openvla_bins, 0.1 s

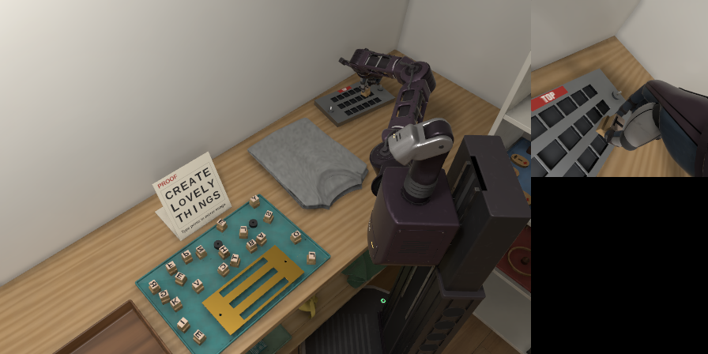R 380 -337 1803, -1 65 76, 71 -53 47, 11, tips 12 23 105, 13 55 105, 5 38 54, -8 35 48, -18 35 43. Base. Camera 1246, 1 -65 -76

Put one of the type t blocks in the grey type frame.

140 128 130 127 136 136 0 128 128 128 128 128 128 128 128 128 128 128 128 128 128 128 128 128 128
